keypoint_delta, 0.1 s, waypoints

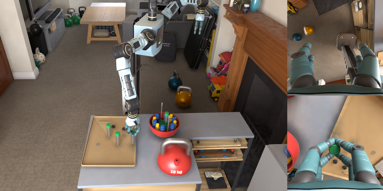R -48 1047 1138, 0 100 0, -90 0 -44, 0, tips 19 -6 132, 19 7 130, -19 5 129, -19 -7 129. L 453 652 1931, 0 100 0, -30 0 -96, 112, tips 19 66 131, 19 -66 131, -19 -66 131, -19 66 131. Base. Camera 1158, 1 56 83, 100 -2 0

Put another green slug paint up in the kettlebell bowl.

R500460501499500500499500500t498506496i500487493m500487493r500514493 L500500502500500499500500499 B500500500
